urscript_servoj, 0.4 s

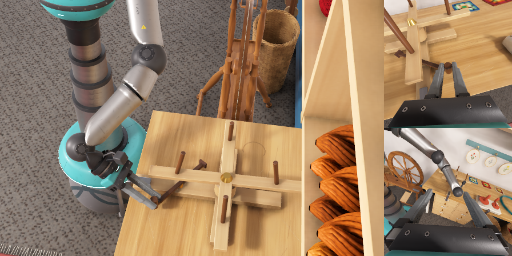R joints 56 41 -31 89 121 -88 114, 416 -67 1146, -15 91 -39, 96 23 17, 80. L joints 62 24 -90 58 -151 96 124, 508 319 836, 14 78 -61, 98 -18 -1, 19. Torso joints 275. Camera 1161 493 1905, -64 -8 -76, -15 99 2
servoj([0.9806, 0.7080, -0.5440, 1.5499, 2.1193, -1.5375, 1.9916]) # right
rq_move(0) # right
servoj([1.0849, 0.4123, -1.5752, 1.0130, -2.6416, 1.6713, 2.1715]) # left
rq_move(194) # left
set_torso([0.275])

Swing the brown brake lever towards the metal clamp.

servoj([0.9767, 0.7106, -0.5425, 1.5530, 2.1202, -1.5365, 1.9898]) # right
servoj([1.1251, 0.3691, -1.6504, 0.9756, -2.5267, 1.7047, 2.2593]) # left
rq_move(255) # left
set_torso([0.276])
